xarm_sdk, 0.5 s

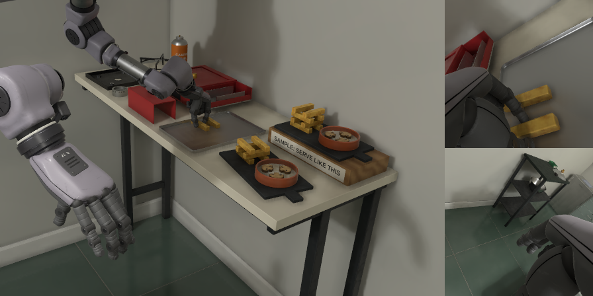R 491 -382 219, 0 0 -100, 100 0 0, 96, tips 15 -12 123, 26 105 124, 5 106 125, -16 106 122, -40 102 103. L 254 486 21, 0 0 -100, -20 -98 0, 8, tips 15 -29 124, 22 -61 125, 5 -43 74, -11 -40 66, -27 -37 60. Base. Camera 884 -860 652, -34 83 -44, 92 40 5
right.set_servo_cartesian([491.1, -382.5, 218.7, -180.0, 0.0, 90.0])
right.set_gripper_position(850)
right.move_thumb(15.0, -12.0, 123.1)
right.move_index(25.9, 105.4, 124.4)
right.move_middle(5.0, 106.3, 125.3)
right.move_ring(-16.1, 106.2, 121.7)
right.move_little(-39.7, 102.0, 103.2)
left.set_servo_cartesian([253.8, 486.2, 20.9, -179.8, 0.1, -11.3])
left.set_gripper_position(71)
left.move_thumb(15.2, -29.4, 124.2)
left.move_index(21.7, -61.3, 125.4)
left.move_middle(5.0, -43.4, 74.2)
left.move_ring(-11.3, -40.0, 66.1)
left.move_little(-27.0, -37.4, 59.7)
base.move(0.0, 0.0, 0.0)

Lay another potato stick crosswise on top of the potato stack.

right.set_servo_cartesian([491.1, -382.4, 218.7, -180.0, 0.0, 90.0])
left.set_servo_cartesian([253.8, 486.4, 21.2, -179.8, 0.1, -11.3])
left.set_gripper_position(0)
left.move_thumb(15.1, -36.6, 123.5)
left.move_index(20.5, -53.3, 123.9)
left.move_middle(5.0, -43.5, 72.4)
left.move_ring(-11.3, -40.0, 64.2)
left.move_little(-27.0, -37.5, 57.7)
